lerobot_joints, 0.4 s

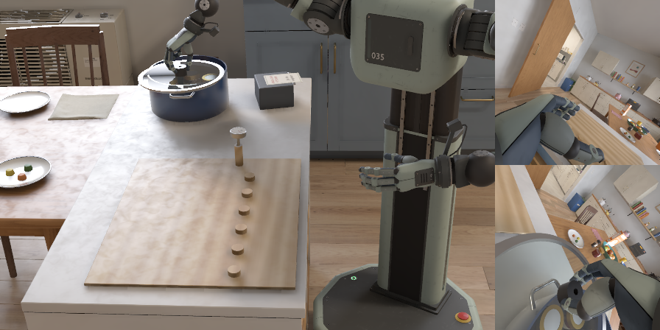R joints 146 53 -102 98 -70 6 -32, 135 -671 980, 0 0 -100, 78 -63 0, 25, tips 12 19 104, 20 56 105, 5 58 105, -8 36 47. L joints 116 38 1 102 -69 -11 2, 488 133 1053, -17 -98 -14, -99 17 0, 71, tips 13 2 104, 17 -81 106, 3 -81 106, -11 -82 102. Torso joints 772. Base. Camera 1677 671 1792, -71 -51 -49, -56 82 -5
{"right_j1.pos": 146.5, "right_j2.pos": 52.8, "right_j3.pos": -102.3, "right_j4.pos": 97.6, "right_j5.pos": -69.5, "right_j6.pos": 6.1, "right_j7.pos": -31.5, "right_grip.pos": 32, "right_thumb_x.pos": 12.1, "right_thumb_y.pos": 19.1, "right_thumb_z.pos": 104.4, "right_index_x.pos": 19.5, "right_index_y.pos": 56.4, "right_index_z.pos": 105.2, "right_middle_x.pos": 4.6, "right_middle_y.pos": 57.9, "right_middle_z.pos": 105.5, "right_ring_x.pos": -8.1, "right_ring_y.pos": 35.5, "right_ring_z.pos": 47.3, "left_j1.pos": 115.5, "left_j2.pos": 38.2, "left_j3.pos": 0.6, "left_j4.pos": 102.3, "left_j5.pos": -69.0, "left_j6.pos": -10.8, "left_j7.pos": 1.9, "left_grip.pos": 87, "left_thumb_x.pos": 12.7, "left_thumb_y.pos": 2.2, "left_thumb_z.pos": 104.4, "left_index_x.pos": 17.3, "left_index_y.pos": -80.5, "left_index_z.pos": 105.7, "left_middle_x.pos": 3.3, "left_middle_y.pos": -81.3, "left_middle_z.pos": 105.6, "left_ring_x.pos": -10.7, "left_ring_y.pos": -81.6, "left_ring_z.pos": 102.0, "t1.pos": 771.9, "forward.pos": 0.0, "left.pos": 0.0, "turn_left.pos": 0.0}

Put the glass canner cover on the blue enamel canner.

{"right_j1.pos": 159.5, "right_j2.pos": 67.6, "right_j3.pos": -124.0, "right_j4.pos": 73.5, "right_j5.pos": -77.4, "right_j6.pos": 5.4, "right_j7.pos": -21.6, "right_grip.pos": 13, "right_thumb_x.pos": 16.0, "right_thumb_y.pos": 56.1, "right_thumb_z.pos": 87.4, "right_index_x.pos": 17.1, "right_index_y.pos": 35.8, "right_index_z.pos": 97.3, "right_middle_x.pos": 4.3, "right_middle_y.pos": 38.1, "right_middle_z.pos": 96.4, "right_ring_x.pos": -8.1, "right_ring_y.pos": 35.6, "right_ring_z.pos": 47.2, "left_j1.pos": 115.3, "left_j2.pos": 38.2, "left_j3.pos": 0.7, "left_j4.pos": 102.0, "left_j5.pos": -69.1, "left_j6.pos": -10.9, "left_j7.pos": 2.1, "left_grip.pos": 88, "left_thumb_x.pos": 12.7, "left_thumb_y.pos": 3.0, "left_thumb_z.pos": 104.4, "left_index_x.pos": 17.3, "left_index_y.pos": -81.0, "left_index_z.pos": 105.5, "left_middle_x.pos": 3.1, "left_middle_y.pos": -81.6, "left_middle_z.pos": 105.2, "left_ring_x.pos": -10.7, "left_ring_y.pos": -82.3, "left_ring_z.pos": 102.0, "t1.pos": 772.1, "forward.pos": 0.1, "left.pos": -0.1, "turn_left.pos": 0.0}
